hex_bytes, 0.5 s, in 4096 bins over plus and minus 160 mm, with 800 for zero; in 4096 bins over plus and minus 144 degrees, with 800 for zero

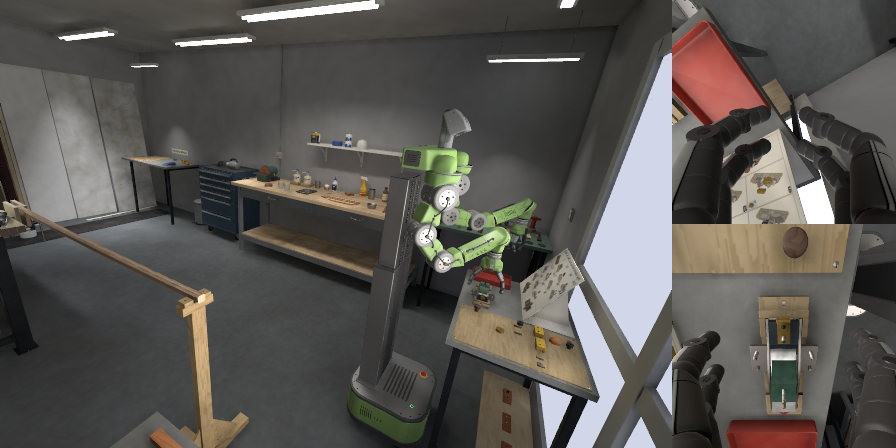R 781 672 1263, 1 100 2, -88 0 47, 123, tips 19 -68 148, 18 71 148, -18 71 148, -18 -72 148. L 1081 591 1581, 0 100 0, 89 0 46, 26, tips 18 21 146, 18 -21 147, -18 -21 147, -18 21 147. Base. Camera 766, 3 32 95, 100 -8 0

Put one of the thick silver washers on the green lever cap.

99E7158267FC80178A1DF80188E7FD8007887FE8007907FE80087C7FD800800800800800800CC2800800800800800800800800800800800800800800800
